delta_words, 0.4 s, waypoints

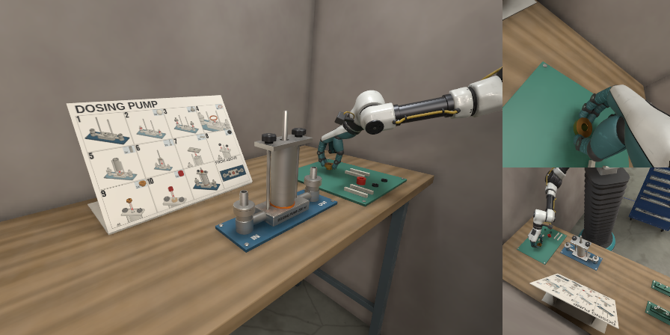R 262 268 812, 0 100 0, -57 0 82, 25, tips 15 27 124, 23 66 125, 6 67 125, -10 40 60, -21 39 54. Base. Camera 1133, 0 33 95, 100 1 0

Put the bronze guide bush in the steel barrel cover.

R left 39 up 63 near 45 tipaway 1 cw 2 tipleft 1 close 15t501512497i499493498m500493498r500501497l500501498 B500500500
